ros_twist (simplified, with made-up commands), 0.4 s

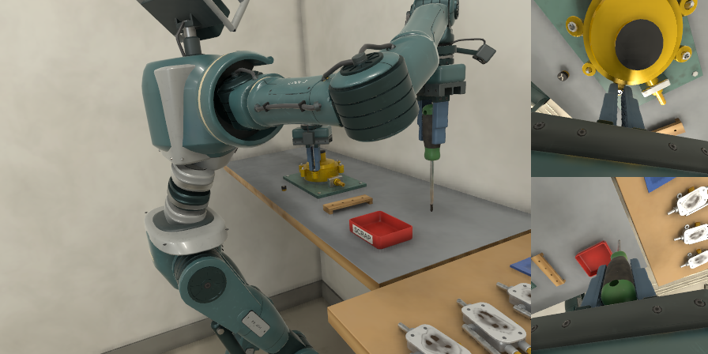R 319 -418 229, -2 -1 -100, -32 -95 2, 32. L 364 38 74, 0 -1 -100, 63 -78 1, 8. Base. Camera -234 -866 380, 41 87 -29, 88 -46 -11

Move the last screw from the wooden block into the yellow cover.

right_twist: {linear: {x: 0.000, y: 0.000, z: 0.000}, angular: {x: 0.00, y: 0.00, z: 0.00}}
right_gripper: {position: 0.000}
left_twist: {linear: {x: 0.000, y: 0.000, z: 0.000}, angular: {x: 0.00, y: 0.00, z: 0.00}}
left_gripper: {position: 0.023}
cmd_vel: {linear: {x: 0.000, y: 0.000}, angular: {z: 0.000}}
